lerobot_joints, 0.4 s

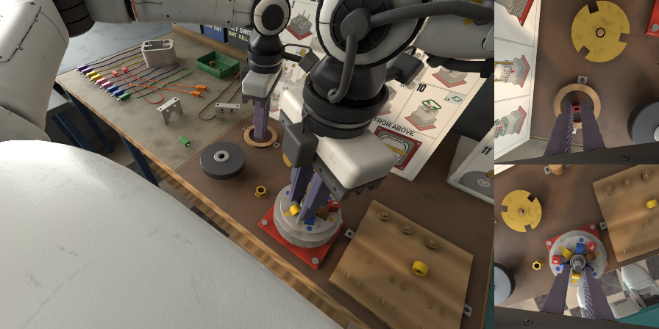R joints 120 -3 -100 97 -61 77 -56, 322 87 945, 0 0 -100, -51 -86 0, 23. L joints 107 51 -110 96 100 -82 -29, 485 280 872, 0 0 -100, -95 -30 0, 13. Torso joints 288. Base. Camera 130 47 1252, 50 39 -77, 61 -79 0
{"right_j1.pos": 119.8, "right_j2.pos": -2.7, "right_j3.pos": -100.1, "right_j4.pos": 96.6, "right_j5.pos": -61.2, "right_j6.pos": 76.8, "right_j7.pos": -56.2, "right_grip.pos": 18, "left_j1.pos": 107.2, "left_j2.pos": 50.6, "left_j3.pos": -110.3, "left_j4.pos": 96.5, "left_j5.pos": 99.8, "left_j6.pos": -81.9, "left_j7.pos": -29.2, "left_grip.pos": 11, "t1.pos": 288.1, "forward.pos": 0.0, "left.pos": 0.0, "turn_left.pos": 0.0}

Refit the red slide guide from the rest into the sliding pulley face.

{"right_j1.pos": 121.4, "right_j2.pos": -2.2, "right_j3.pos": -97.9, "right_j4.pos": 95.2, "right_j5.pos": -59.3, "right_j6.pos": 79.5, "right_j7.pos": -57.0, "right_grip.pos": 22, "left_j1.pos": 108.5, "left_j2.pos": 51.0, "left_j3.pos": -109.4, "left_j4.pos": 97.1, "left_j5.pos": 100.7, "left_j6.pos": -83.7, "left_j7.pos": -28.8, "left_grip.pos": 8, "t1.pos": 288.2, "forward.pos": 0.0, "left.pos": 0.0, "turn_left.pos": 0.0}
